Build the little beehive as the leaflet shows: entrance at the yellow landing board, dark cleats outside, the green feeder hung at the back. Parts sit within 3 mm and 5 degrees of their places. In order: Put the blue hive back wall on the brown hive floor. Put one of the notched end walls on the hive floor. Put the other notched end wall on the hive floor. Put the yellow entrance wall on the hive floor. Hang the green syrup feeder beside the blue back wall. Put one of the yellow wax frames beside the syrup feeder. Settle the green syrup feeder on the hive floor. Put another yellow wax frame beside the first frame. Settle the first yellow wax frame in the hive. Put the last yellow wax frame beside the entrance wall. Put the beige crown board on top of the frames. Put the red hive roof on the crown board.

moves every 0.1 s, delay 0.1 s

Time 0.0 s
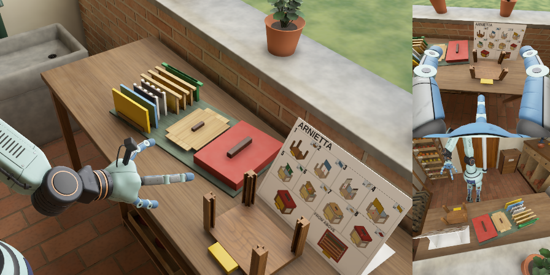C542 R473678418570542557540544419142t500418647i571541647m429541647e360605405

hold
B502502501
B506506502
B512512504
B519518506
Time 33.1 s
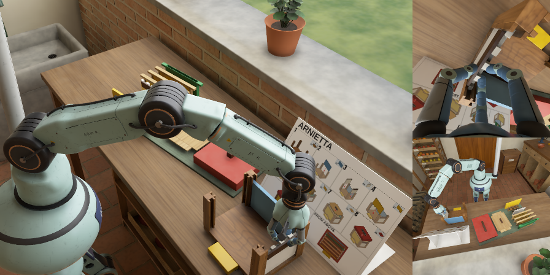C542 R553749426500600499442501581018t500484648i514510647m486510647e475651442

hold
Rt500491499i509505500m491505500
Rt500485499i510506499m490506499
Rt500487497i509505498m491505498
Rt500491500i509505500m491505500
Rt500503501i503501501m497501501
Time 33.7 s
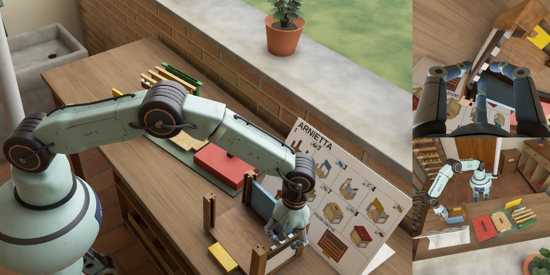C542 R553749426500600499442501581041t500470645i524515645m476515645e475651442

Rt500507501
Rt500508501i499498501
Rt500505500m501499500
Rt500503500m501499500
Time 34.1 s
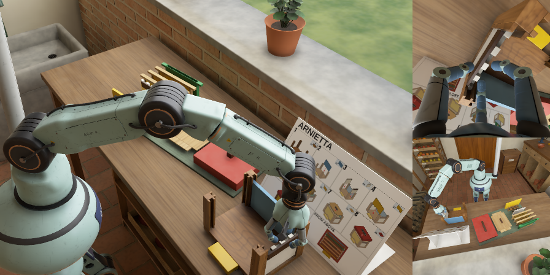C542 R553749426500600499442501581038t500477647i525515647m475515647e475651442

hold
hold
R500494500t500496500i497498500m503498500
R500486500t500496500
R498474503
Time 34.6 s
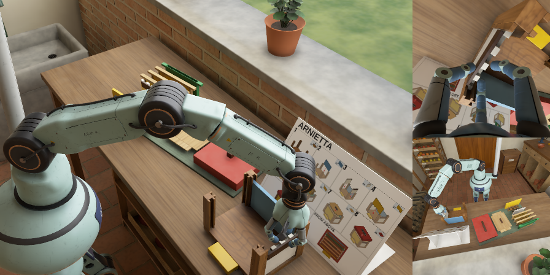C542 R553747426500600499442501581036t500477647i524513647m477514647e474650442

R494467509500500499500
R485468522499501495500
R476476534498502490500
R470485542499506487500
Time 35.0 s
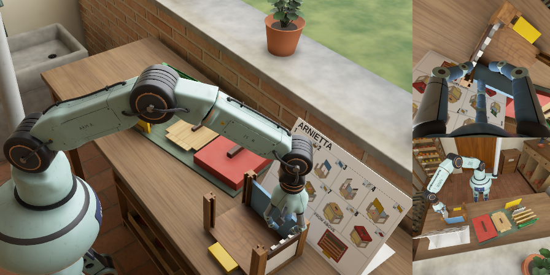C542 R548735433506600497443505582034t500475647i522512647m478513646e465633448

R468494543500509486500
R469499542503511487500
R470500542505513488500
R470499542507513489500
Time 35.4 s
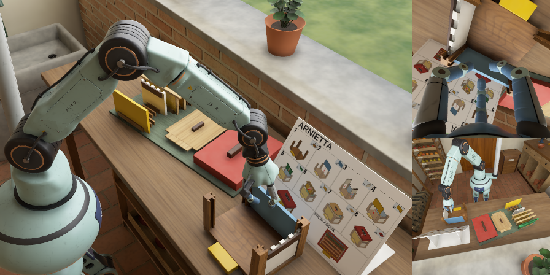C542 R536732451526597497457514589034t500475647i522512647m478513646e450617457

R470499541509513489500
R471499540510512490500
R472499539511512491500
R472499539512511491500
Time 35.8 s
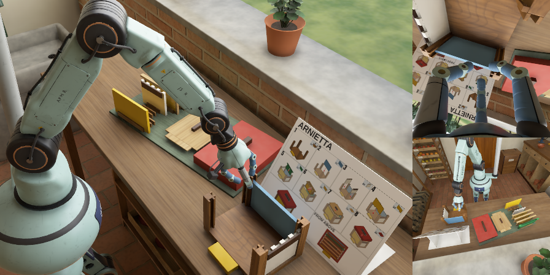C542 R524731470542591503477508597034t500475647i522512647m478513646e439609463

R473499538513510492500
R474499538514510493500
R474499540515509494500
R472500542516509498500
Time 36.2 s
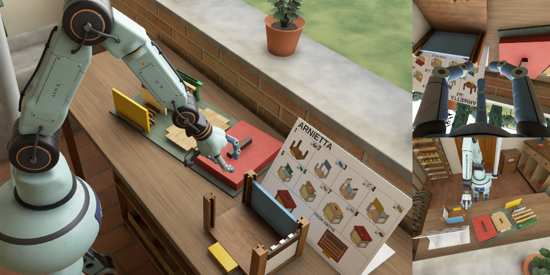C542 R513731486554584512492490599034t500475647i522512647m478513646e433606468

R472500542515509502500
R473500541513509507500
R474501540511509512500
R475501540509509515500
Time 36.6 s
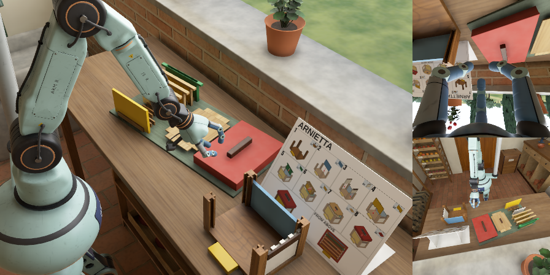C542 R501731504552583522507470595034t500475647i522512647m478513646e428604473

R476501540507509515500
R475501541506509515500
R473501542504510516500
R473501542502511516500
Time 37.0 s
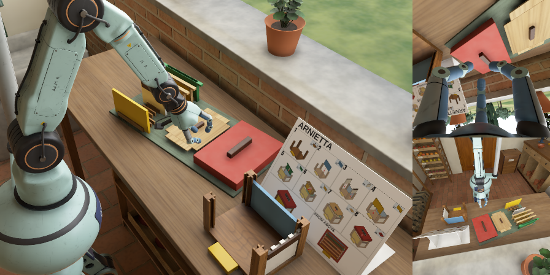C542 R490732520536590525528464589034t500475647i522512647m478513646e426604478

R473501543501512516500
R473501543500512515500
R473501543499512514500
R473502543497512514500
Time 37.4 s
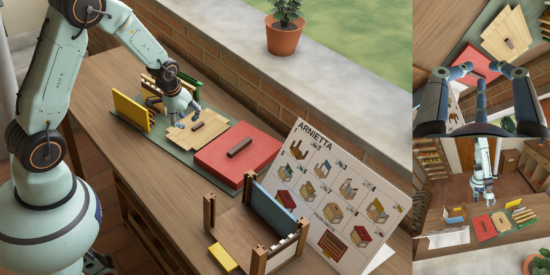C542 R478732538520596520551472581034t500475647i522512647m478513646e426607487

R473502543494512513500
R472504545490510511500
R472508545488507510500
R474515541491503507500
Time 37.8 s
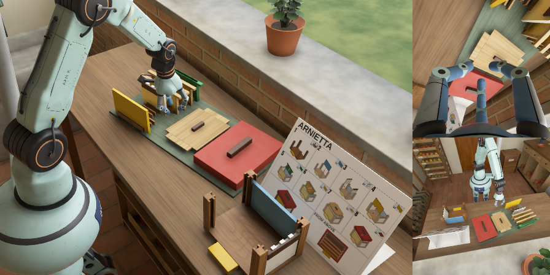C542 R466734557505600507567491573034t500475647i522512647m478513646e426615501

R477521535495501503500
R486521522
R494519509
R499511501
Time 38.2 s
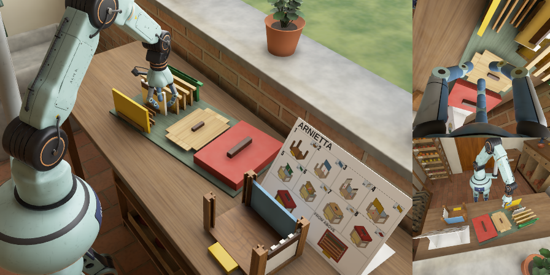C542 R458742569501600500569500572034t500475647i522512647m478513646e427623512

hold
hold
R500500500
hold
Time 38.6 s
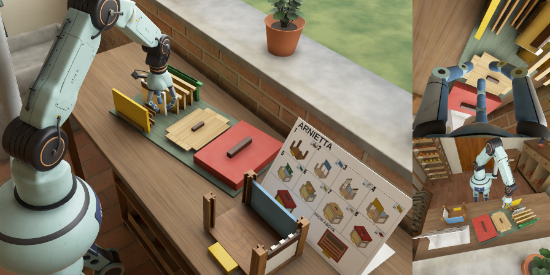C542 R458744569501600500569499572034t500475647i522512647m478513646e427623512

B500502500
B501508500
B502515500
B503521500
B503526500
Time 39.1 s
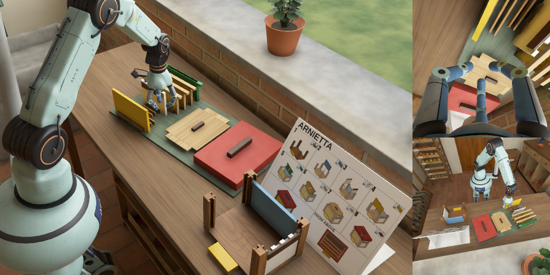C542 R457744573501600501569499572034t500475647i522512647m478513646e426623518

B504530500
B505533500
B505534500
B505534500
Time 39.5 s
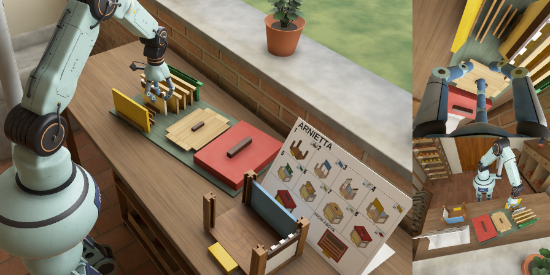C542 R454744587501600500569499572034t500475647i522512647m478513646e423623531

B504534500
R500500499500500501500 B504532500
B504529500
R501500500500500500500 B504524500
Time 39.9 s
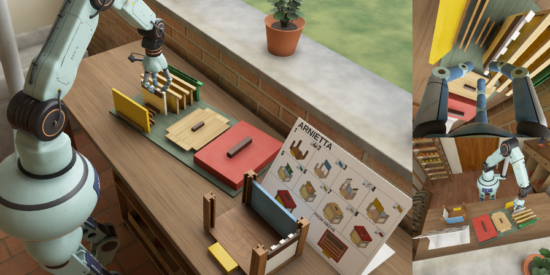C542 R450744601500600500569500572034t500475647i522512647m478513646e420623545

B503519499
B502513499
B501507500
hold
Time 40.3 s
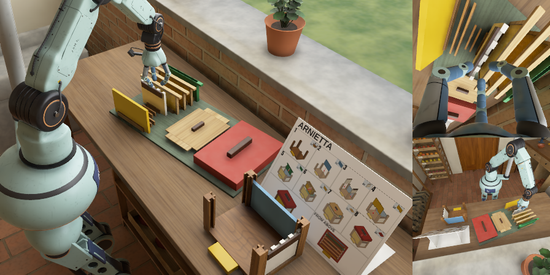C542 R449744608500600500569500572034t500475647i522512647m478513646e418623551

hold
hold
hold
hold
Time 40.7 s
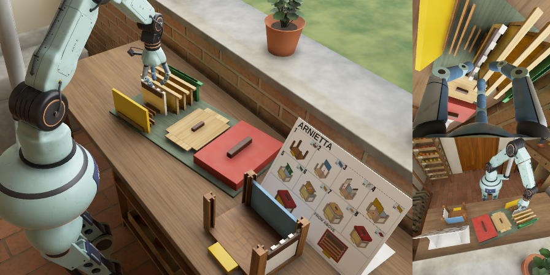C542 R449744608500600500569500572034t500475647i522512647m478513646e418623551

hold
hold
hold
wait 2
R500506499
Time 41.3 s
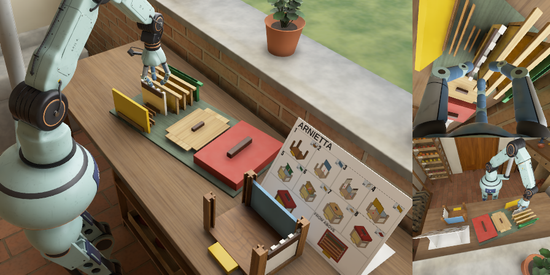C542 R449744608500600500569500572034t500475647i522512647m478513646e418623551

R500511499
R500513499
R500511500
R500509500
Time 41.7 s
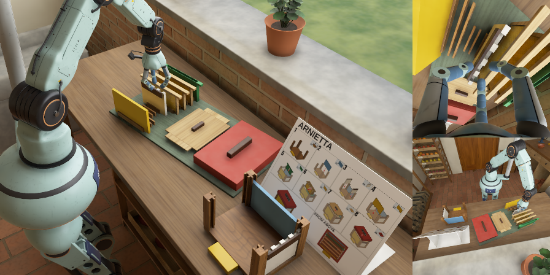C542 R449749608500600500569500572034t500475647i522512647m478513646e420626553

R500507500
R500504500
R500502500
R500501500
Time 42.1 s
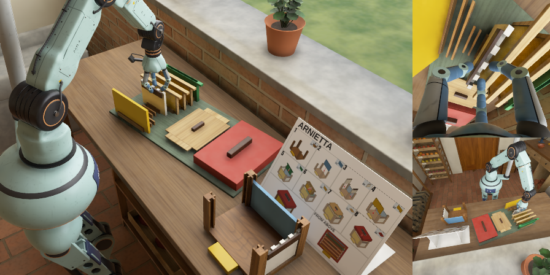C542 R449751608500600500569500572034t500475647i522512647m478513646e420627554

hold
hold
Rt500510500i493496500m507496500
Rt500512500
hold
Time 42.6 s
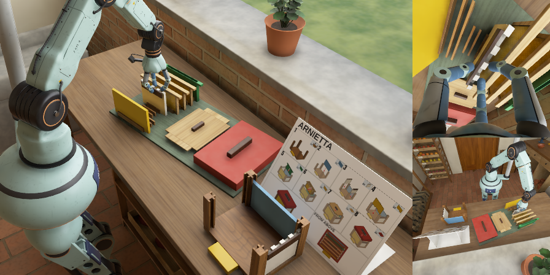C542 R449751608500600500569500572024t500481647i518510647m482511647e420627554

Rt500508499i495497499m504497500
Rt500511497i494495498m505495499
Rt500514495i493493496m506493498
Rt500516493i492490495m507490496
Rt500517490i492488493m507488494
Rt500517489i493485493m508485493
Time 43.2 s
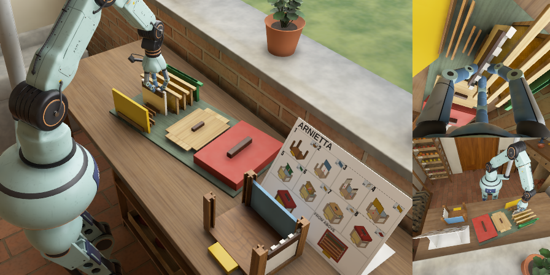C542 R449751608500600500569500572019t500485648i515511647m485511648e420627554

hold
hold
hold
R500492500
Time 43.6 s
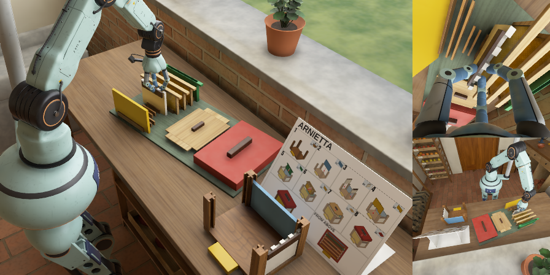C542 R449751608500600500569500572019t500483647i515510646m485510647e420627554

R500484500
R500473500
R500463500
R500453501
